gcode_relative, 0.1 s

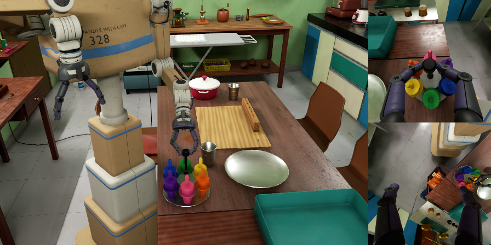R 309 -270 462, 0 0 -100, 0 100 0, 126, tips 0 -74 146, 0 74 147. L 404 69 189, 61 -49 -62, -63 -78 0, 23, tips 0 20 145, 0 -20 146. Base. Camera 1178 -628 882, -65 59 -48, 68 74 -2

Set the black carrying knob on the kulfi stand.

T2 G91 G1 X0.6 Y-0.3 Z-2.6 A0.0 B0.0 C0.0 S8.2
